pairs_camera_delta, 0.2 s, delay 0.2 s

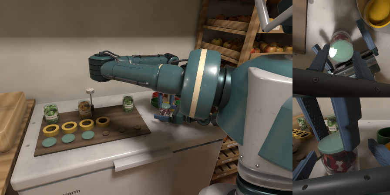R 73 67 886, -91 -13 39, 41 -39 82, 108. L 93 30 858, -4 89 46, 93 -14 35, 49. Base. Camera 506, 5 -89 -45

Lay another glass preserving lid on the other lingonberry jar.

R: position x=+0 y=+0 z=+0 | L: position x=+0 y=+1 z=+1 grip=+14 | base forward=+0 left=+0 turn_left=+0.0
